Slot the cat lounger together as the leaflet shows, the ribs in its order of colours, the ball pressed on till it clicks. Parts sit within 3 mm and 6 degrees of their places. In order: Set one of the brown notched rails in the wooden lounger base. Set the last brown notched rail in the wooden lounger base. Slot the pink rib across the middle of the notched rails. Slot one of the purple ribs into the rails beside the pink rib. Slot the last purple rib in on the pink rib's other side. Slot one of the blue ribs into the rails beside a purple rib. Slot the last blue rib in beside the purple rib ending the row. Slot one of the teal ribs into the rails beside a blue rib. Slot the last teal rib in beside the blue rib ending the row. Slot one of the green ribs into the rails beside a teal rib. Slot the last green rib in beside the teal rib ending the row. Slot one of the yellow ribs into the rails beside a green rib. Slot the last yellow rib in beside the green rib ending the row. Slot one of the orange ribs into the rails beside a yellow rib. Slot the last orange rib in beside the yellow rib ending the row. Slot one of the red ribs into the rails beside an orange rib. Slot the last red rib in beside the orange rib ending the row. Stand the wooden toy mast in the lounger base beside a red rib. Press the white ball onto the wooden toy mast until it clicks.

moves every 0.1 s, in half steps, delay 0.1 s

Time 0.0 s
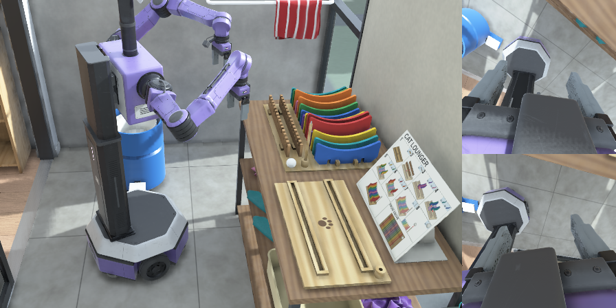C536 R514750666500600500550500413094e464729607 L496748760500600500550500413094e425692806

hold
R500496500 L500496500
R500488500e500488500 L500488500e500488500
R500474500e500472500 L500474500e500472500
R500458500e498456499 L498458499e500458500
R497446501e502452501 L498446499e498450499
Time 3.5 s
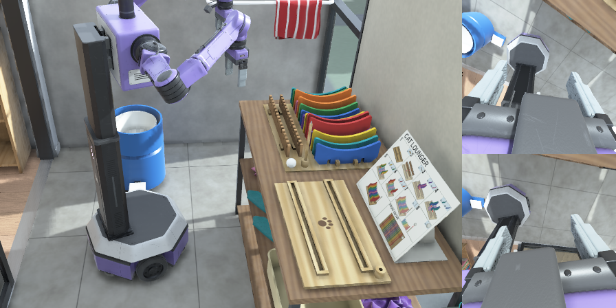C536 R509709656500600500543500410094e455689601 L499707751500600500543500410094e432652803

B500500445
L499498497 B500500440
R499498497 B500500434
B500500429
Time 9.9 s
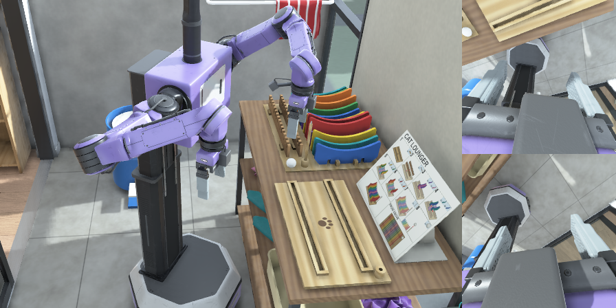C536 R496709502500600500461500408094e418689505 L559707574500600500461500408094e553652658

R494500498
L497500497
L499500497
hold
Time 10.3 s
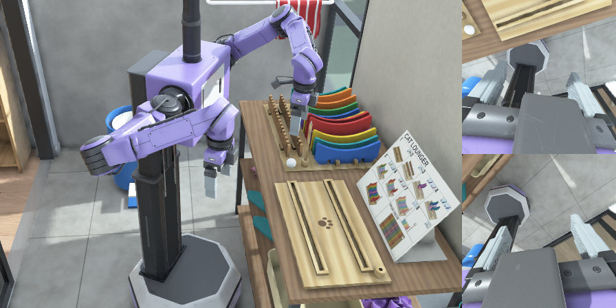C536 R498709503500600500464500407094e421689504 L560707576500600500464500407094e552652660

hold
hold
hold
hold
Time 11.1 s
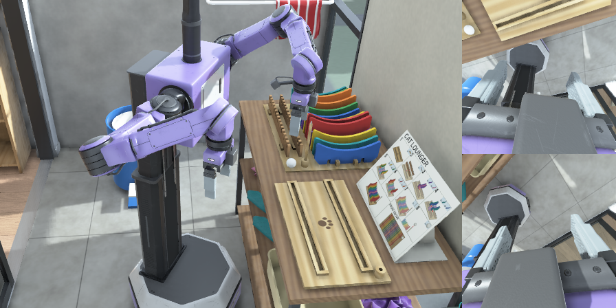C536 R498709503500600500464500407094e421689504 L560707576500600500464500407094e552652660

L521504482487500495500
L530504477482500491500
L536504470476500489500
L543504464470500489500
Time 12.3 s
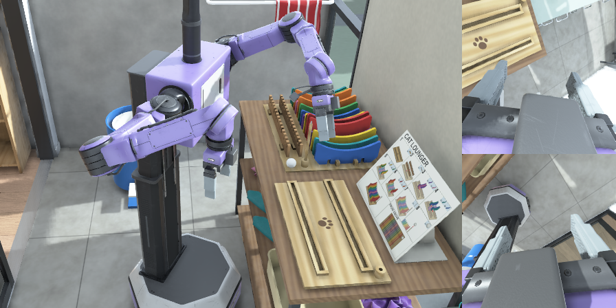C536 R498709503500600500464500407094e421689504 L582705556517581444460454421094e562661670

L550434463429502491500e526544546
L547422475427504491500e523544549
L546414495425504490500e521550559
L548408521424506488500e519552566
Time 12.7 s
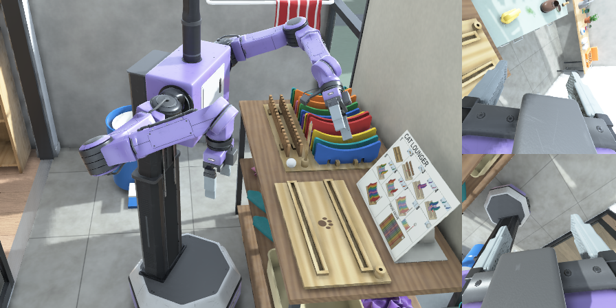C536 R498709503500600500464500407094e421688504 L591694548520549415456428447094e567669678

L553410559424508481500e516560585
L555424602431508473500e507562605
L551450635446508466500e495562619
L538482650465510462500e481556623
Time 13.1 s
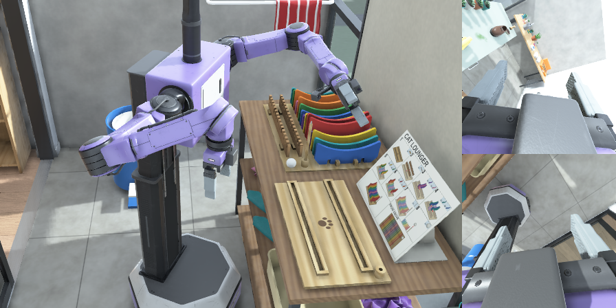C536 R498710503500600500464500407094e421688504 L600678556519505402446417486094e569679692

L519510649483512458500e470548619
L502534647497514454500e458542617
L484552645507516450500e450536610
L467572645519522447500e437532609
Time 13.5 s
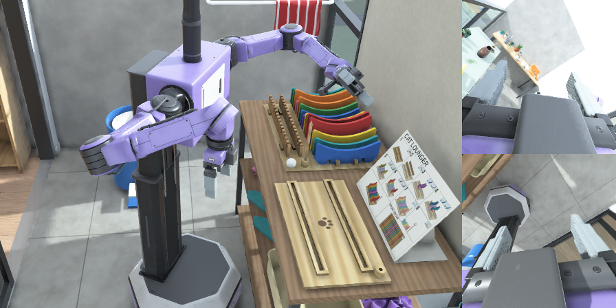C536 R498709503500600500464500407094e421689504 L606677583511485402426433501094e565688714

L453594649532526446500e429528604
L445622654547528447500e417522600
L444648663559528447500e414520592
L449664671570526453500e408514580
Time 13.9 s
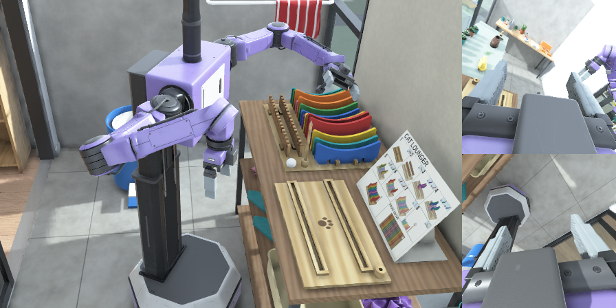C536 R498709503500600500464500407094e421688504 L598693610495501400408460505094e552693733

L458674683580522461500
L467670694585516469500
L471660704590510475500
L478642711590504481500e413502541
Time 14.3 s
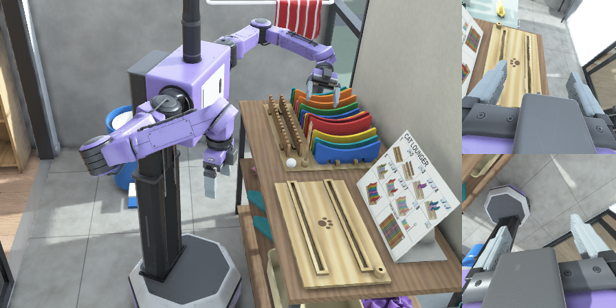C536 R498709503500600500464500407094e421689504 L590723642488547413402483505094e535695747

Re497494503 L480618710588500485500e418494532
L480596705582496489500
L479572694577494492500
L481550678570492493500
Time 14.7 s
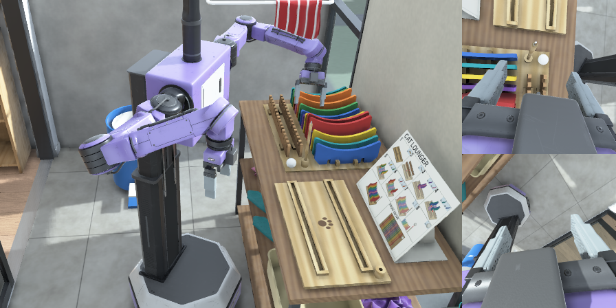C536 R498709503500600500464500407094e421688505 L586746680494586449400493499094e519695753

L480532656561490496500
L481520631552490497500
L483512607541492498500
L487506578532494499500
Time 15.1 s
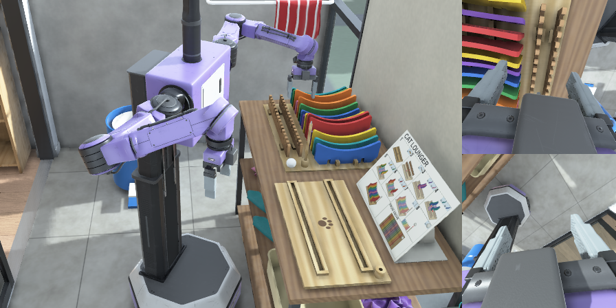C536 R498709503500600500464500407094e421688505 L582753709499599485400498491094e508694756

L491500550520496499500
L496500524511498500500
hold
hold
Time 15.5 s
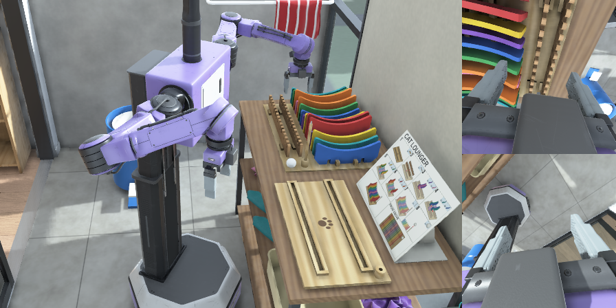C536 R498709503500600500464500407094e421688505 L580753720500600499401500488094e505693756

hold
L499522510500500500460
L496546522500500500460
L493576536500500500460
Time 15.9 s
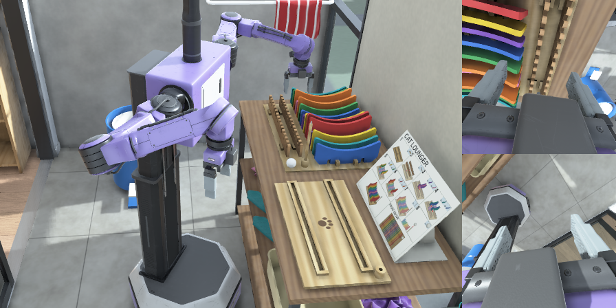C536 R498709503500600500464500407094e421688505 L580754720500600500401500488089e505693756

L494594540500500500474
L495608537
L497610526
L497594514500502500500
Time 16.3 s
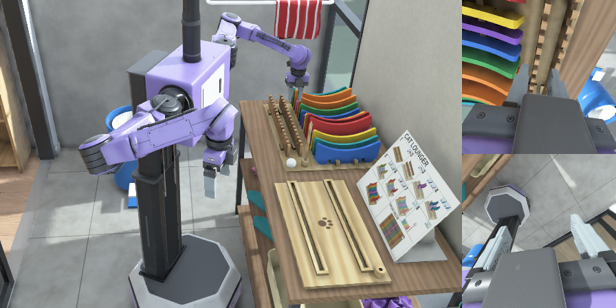C536 R498709503500600500464500407094e421688505 L579770727500600500401500488032e504694756

L498572506
L500540500
hold
hold
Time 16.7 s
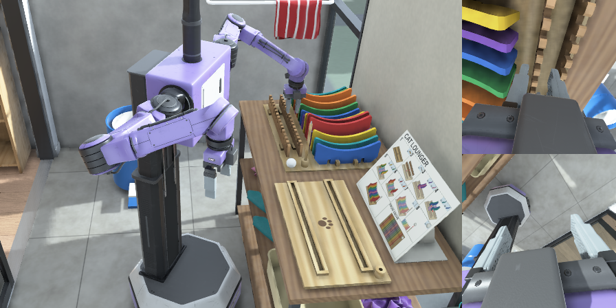C536 R498709503500600500464500407094e421688505 L579785729499600500401499489032e508695756

L500500500
hold
L500504500
L500524500
L499548502500498500500
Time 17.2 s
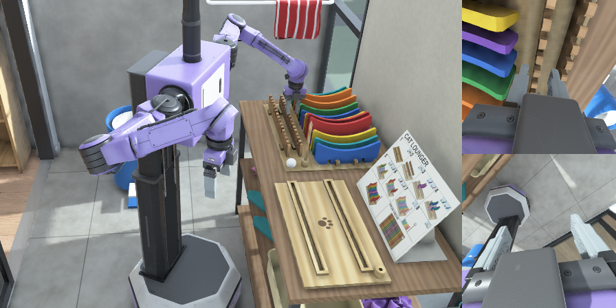C536 R498709503500600500464500407094e421688505 L579785729500600500401500489032e508696756

L499570502
L499578502
L499570502
L499554502501500498500
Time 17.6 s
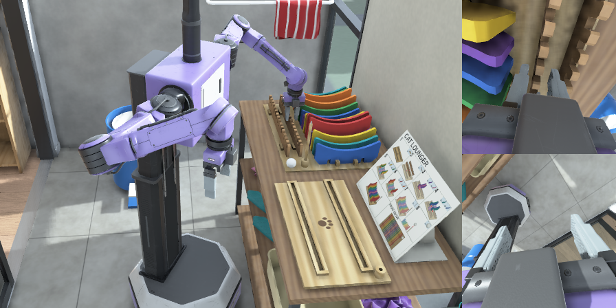C536 R498709503500600500464500407094e421688505 L579796729499600500401499488032e513697755

L500530500
hold
hold
hold
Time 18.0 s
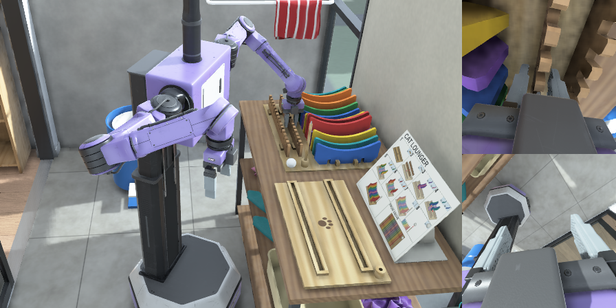C536 R498709503500600500464500407094e421688505 L579804729500600500401500488032e517697754

L500500500500500500475
hold
hold
hold
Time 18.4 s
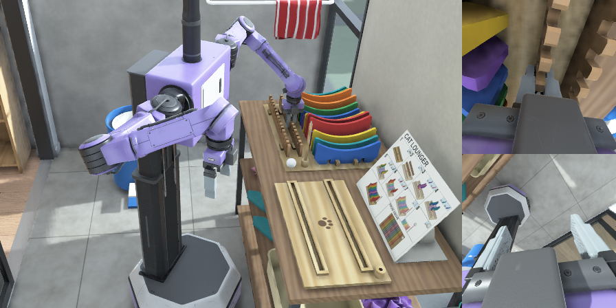C536 R498709503500600500464500407094e421688505 L579803729500600500401500488015e517697754

L500484500
L500456500
L500420500
L498392499
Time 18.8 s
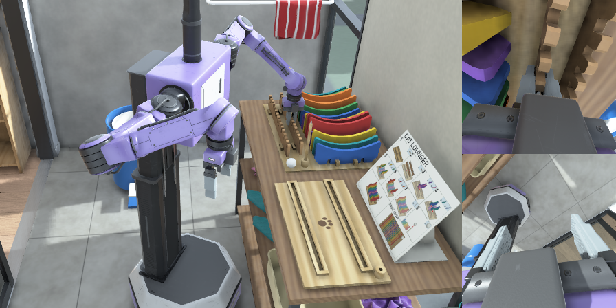C536 R498709503500600500464500407094e421688505 L579799729500600500401500488015e515697754

L498374499
L500366500
L501364498
L501366498
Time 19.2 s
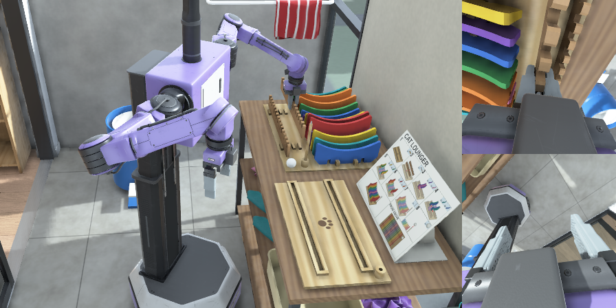C536 R498709503500600500464500407094e421688505 L579776729501600500401501488015e505695756

L502370488
L505376468
L509388439
L512404413
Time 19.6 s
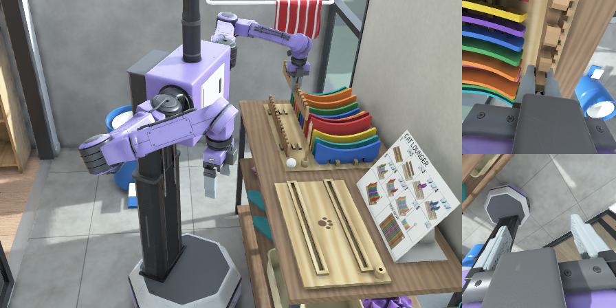C536 R498709503500600500464500407094e421688505 L579753726501600500401501488015e501693756

L515422393
L515440380
L516460374
L515480369
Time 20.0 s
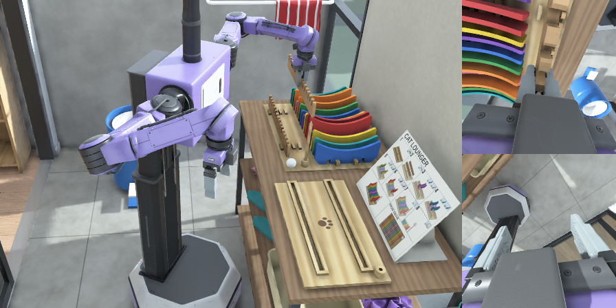C536 R498709503500600500464500407094e421688505 L582739707500600501401500488015e512692755

L514496367
L512506366
L512510366
L510510365
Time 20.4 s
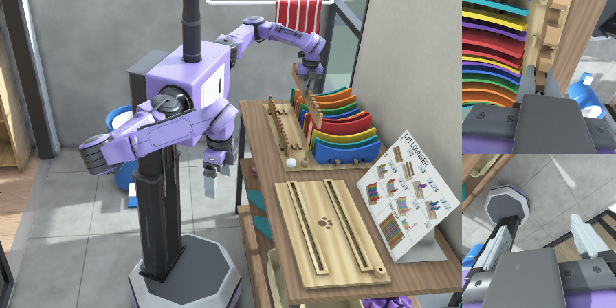C536 R498709503500600500464500407094e421688505 L584738683500600501401500488015e531694749

L507510367e599520425
L506510366
L502512365
L501514367
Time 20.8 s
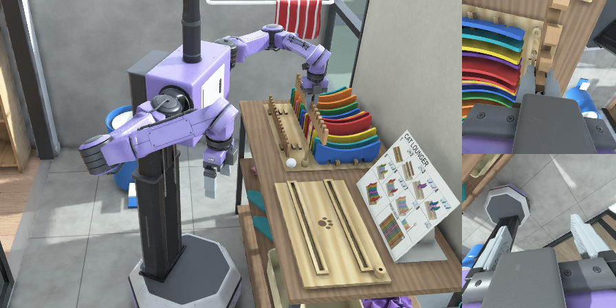C536 R498709503500600500464500407094e421688505 L586740658500600501401500488015e550697736

L499524368e570518400
L497536372
L495554377
L496568386e537536403
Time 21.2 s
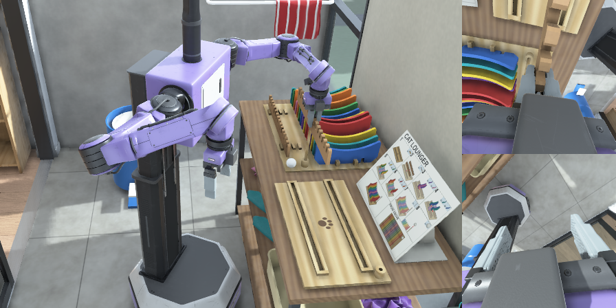C536 R498709503500600500464500407094e421688505 L585745634500600501401500488015e563699717

L494576392e527542408
L494582394e519546407
L491582395e511548404
L491584395e504548401
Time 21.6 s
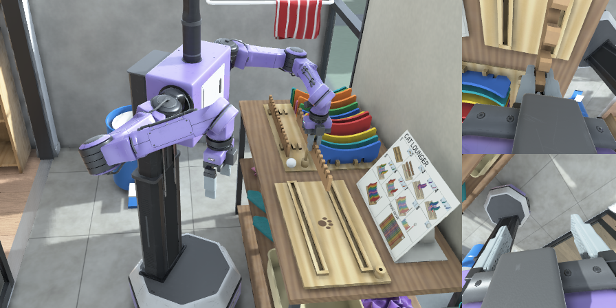C536 R498709503500600500464500407094e421688504 L584759614499600501401500488015e569706699

L489582394e495548401
L489582394e488546398
L488582396e480544397
L488584396e470540394
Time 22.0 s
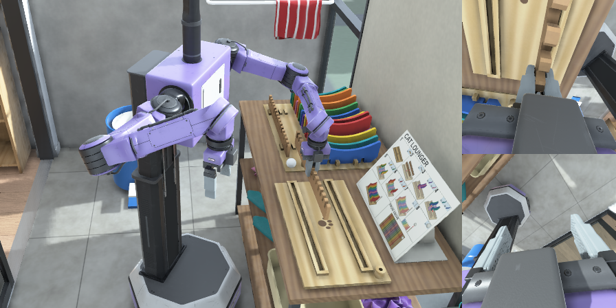C536 R498709503500600500464500407094e421688504 L582774595499600501401499488015e569714680

L488582396e461536390
L487582395e451530387
L490574405e445526393
L492562423
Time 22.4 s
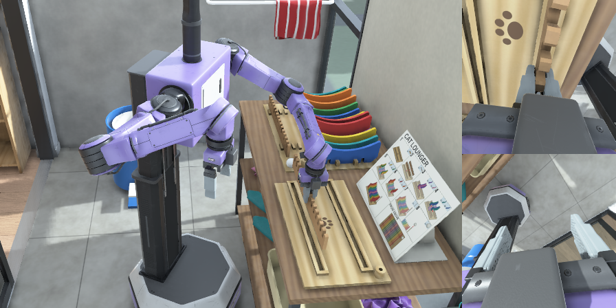C536 R498709503500600500464500407094e421688505 L579788575499600501401499488015e562721659

L495542447
hold
L504508495
hold
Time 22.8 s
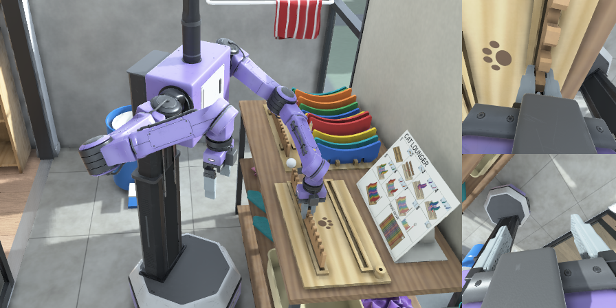C536 R498710503500600500464500407094e421688504 L577795566500600500401500488015e554723645

L503502503
hold
hold
L503504499496500499500
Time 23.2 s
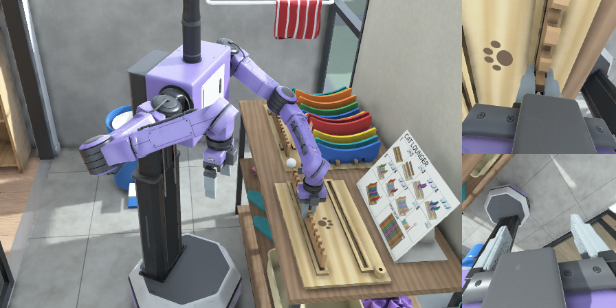C536 R498709503500600500464500407094e421688504 L578796566500600500401500488015e554723645

L503508499492500499500
L503514499
L502516501496502501500
L500514500
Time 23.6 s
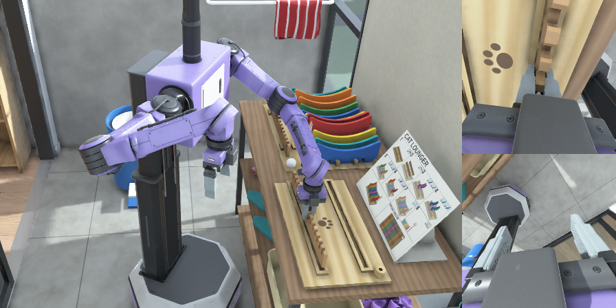C536 R498709503500600500464500407094e421688504 L578797566500600497401500488015e555724647

L499512502
L501510504
L500508506
L501506504
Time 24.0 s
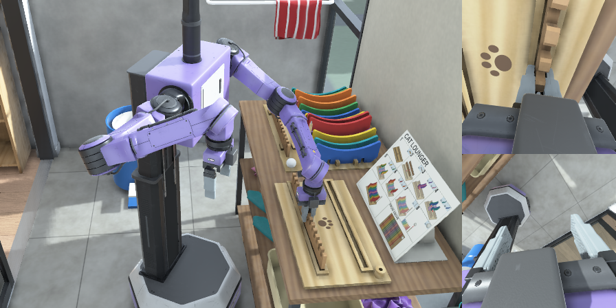C536 R498710503500600500464500407094e421688504 L578799566500600496401500489015e555725647

L501506503503500499500
L500510500504500499500
L500512500504500499500
L500512500504500501500
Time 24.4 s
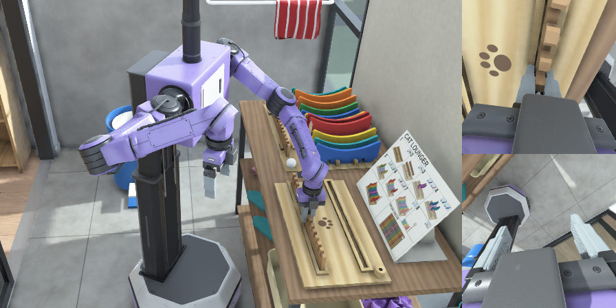C536 R498709503500600500464500407094e421688504 L578801567500600498401500489015e554725646

L501510498502500501500
L501508498
hold
hold
